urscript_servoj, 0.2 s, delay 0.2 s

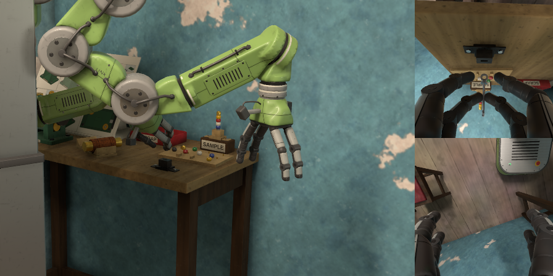R joints 33 -41 84 75 106 164 -17, 347 -370 981, 0 0 -100, 0 100 0, 126, tips 18 -74 147, 18 74 147, -18 74 147, -18 -74 147. L joints -33 -24 -1 132 115 92 115, 418 156 909, 69 26 -67, -35 94 0, 28, tips 18 22 146, 18 -22 146, -18 -8 146, -18 8 146. Torso joints 760. Base. Camera -628 -1428 1395, 59 77 -24, 80 -60 3
servoj([0.5754, -0.7177, 1.4697, 1.3080, 1.8491, 2.8575, -0.2968]) # right
rq_move(0) # right
set_thumb([0.018, -0.074, 0.147]) # right
set_index([0.018, 0.074, 0.147]) # right
set_middle([-0.018, 0.074, 0.147]) # right
set_ring([-0.018, -0.074, 0.147]) # right
servoj([-0.5817, -0.4206, -0.0154, 2.2966, 1.9986, 1.6051, 2.0137]) # left
rq_move(198) # left
set_thumb([0.018, 0.022, 0.146]) # left
set_index([0.018, -0.022, 0.146]) # left
set_middle([-0.018, -0.008, 0.146]) # left
set_ring([-0.018, 0.008, 0.146]) # left
set_torso([0.760])
set_base([0.000, 0.000, 0.0000])

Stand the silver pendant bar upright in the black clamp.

servoj([-0.5523, -0.4105, -0.0289, 2.2644, 2.0478, 1.5583, 2.0330]) # left
set_thumb([0.018, 0.023, 0.146]) # left
set_middle([-0.018, -0.003, 0.144]) # left
set_ring([-0.018, 0.004, 0.144]) # left
set_base([0.000, 0.000, -0.0002])
